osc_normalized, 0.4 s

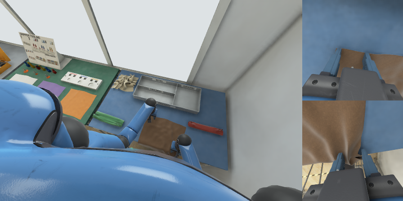R 243 -116 18, -13 0 -99, 0 -100 0, 44. L 448 129 14, 0 0 -100, 0 -100 0, 54. Base. Camera 94 19 896, 49 15 -86, 29 -96 0

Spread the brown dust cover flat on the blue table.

[0.005, 0.001, 0.011, 0.000, 0.000, 0.000, 0.07, 0.000, 0.000, 0.000, 0.000, 0.000, 0.000, -0.16, 0.000, 0.000, 0.000]
